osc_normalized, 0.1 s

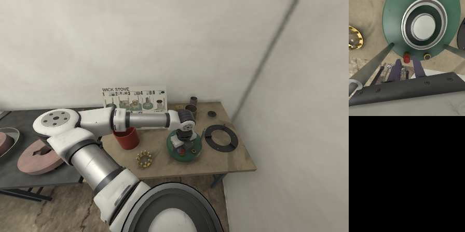R 549 -56 117, 1 0 -100, 44 -90 1, 30. Base. Camera 251 -3 667, 70 -3 -71, -4 -100 0

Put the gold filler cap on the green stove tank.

[0.001, 0.002, 0.135, 0.000, 0.000, 0.000, 0.13, 0.000, 0.000, 0.000]
